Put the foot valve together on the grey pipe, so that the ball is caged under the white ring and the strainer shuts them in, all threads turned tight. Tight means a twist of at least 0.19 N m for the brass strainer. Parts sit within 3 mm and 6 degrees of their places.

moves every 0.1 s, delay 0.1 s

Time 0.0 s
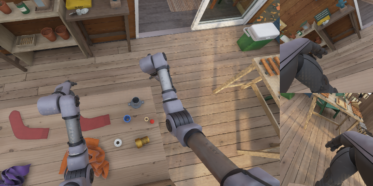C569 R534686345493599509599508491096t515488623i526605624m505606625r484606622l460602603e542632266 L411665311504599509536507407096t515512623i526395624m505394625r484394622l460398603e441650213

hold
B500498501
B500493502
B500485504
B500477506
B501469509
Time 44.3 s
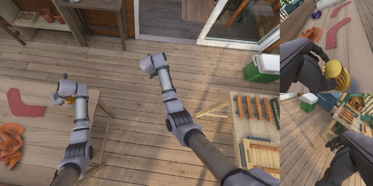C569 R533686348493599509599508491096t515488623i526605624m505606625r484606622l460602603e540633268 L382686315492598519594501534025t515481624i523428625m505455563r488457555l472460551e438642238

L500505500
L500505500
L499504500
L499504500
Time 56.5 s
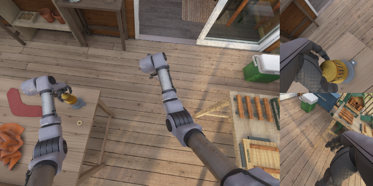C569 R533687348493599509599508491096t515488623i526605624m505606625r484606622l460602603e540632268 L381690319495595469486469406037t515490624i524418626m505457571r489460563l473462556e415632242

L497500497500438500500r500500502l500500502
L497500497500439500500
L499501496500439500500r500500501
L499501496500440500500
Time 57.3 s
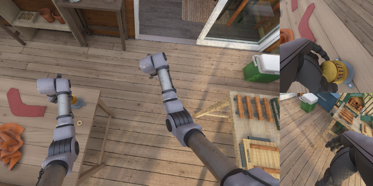C569 R533686348493599509599508491096t515488623i526605624m505606625r484606622l460602603e540633268 L381690317531595505594469514036t515489624i524418626m505457574r489460566l473463559e426636243

L504500497499438500500t500497500i499504500
L504500498499438500500t500493500i499508500
L503500498499456500500t500490500i499510500
Lt500501500i499504500
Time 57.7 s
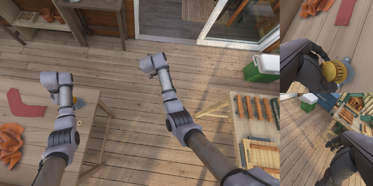C569 R532686348493599509599508491096t515488623i526605624m505606625r484606622l460602603e540633268 L382690317518595526556469577030t514485625i523424626m505457574r489460566l473463559e427630252

L499500500499514500500t502496499i500505499r500500499
L498500501499541499500t502489499i499510498m500500497r500500497l500500498
L497500502500557499500t502482498i499515497
L497500503501560500500t500484498m500500497r500500497l500500497
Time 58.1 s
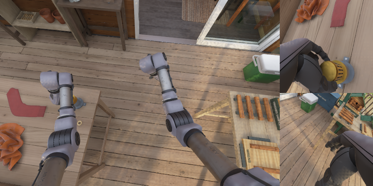C569 R533686348493599509599508491096t515488623i526605624m505606625r484606622l460602603e540633268 L381690317528595514583469546029t516485624i523424626m505457572r489460564l473462558e427633248

L497501503501562500500t500481497i498518496m500500497r500500497
L498501504500562500500m500500497l500500498
L499500504500562500500m500500497r500500497l500500498
L499500504500562500500t502482497m500500497r500499497l500500498
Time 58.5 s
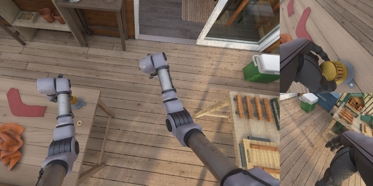C569 R533686348493599509599508491096t515488623i526605624m505606625r484606622l460602603e540633268 L381690318528595488588469464028t514484624i523425625m505457568r489460560l473462555e424637240

L500500503500561499500
L501500503500561499500m500500497r500499498l500499498
L502500503500561499500
L502500502500562499500m500499498r500499498l500499498
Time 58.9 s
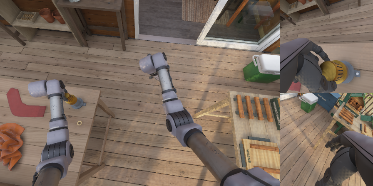C569 R533686348493599509599508491096t515488623i526605624m505606625r484606622l460602603e540633268 L381691318509595470529469410028t514484624i523425625m505457565r488459558l473462553e419636238

L503500502500561499500
L503500501500562499500
L503500500500562499500m500499499r500499499l500499499
L503500499500562500500
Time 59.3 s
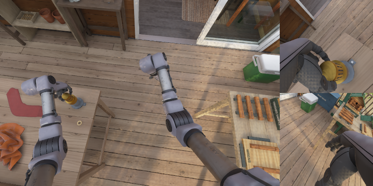C569 R533687348493599509599508491096t515488623i526605624m505606625r484606622l460602603e540633268 L382691319483595474450469419029t515484624i523425625m505456564r488458556l473461552e415630244

L503500498500563500500
L503500498499562500500
L502500497499562500500
L501500497499561500500
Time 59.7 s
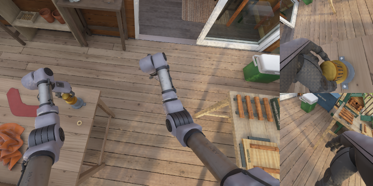C569 R533687348493599509599508491096t515488623i526605624m505606625r484606622l460602603e540633268 L382691319469595496406469487029t515484624i523425625m505455563r488457556l472460551e415621256

L501500498499545500500
L500499499499520500500
hold
L500500501
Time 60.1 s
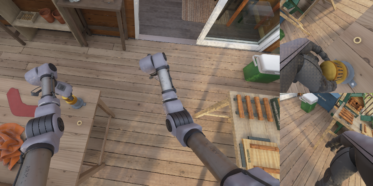C569 R533687348493599509599508491096t515488623i526605624m505606625r484606622l460602603e540633268 L383691318471595508408470526029t515484624i523425625m505455563r488457556l472460551e417615261

hold
hold
Lt501484498i499516497l500499500
L500500501501497501500t500493499i499507499
L500500503501476501500t500501500i500499500l500501500
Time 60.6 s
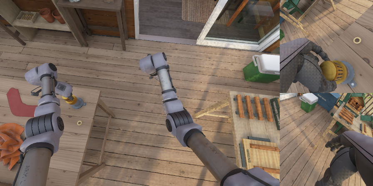C569 R533686348493599509599508491096t515488623i526605624m505606625r484606622l460602603e540632268 L383691318471595508408470525029t514484624i523425625m505455563r488457556l472460551e417616261

L499500504500453501500l500501500
L497500504500441500500
L496501503500438500500t501500500i500499500
L496501502501439500500t501502500i500499500
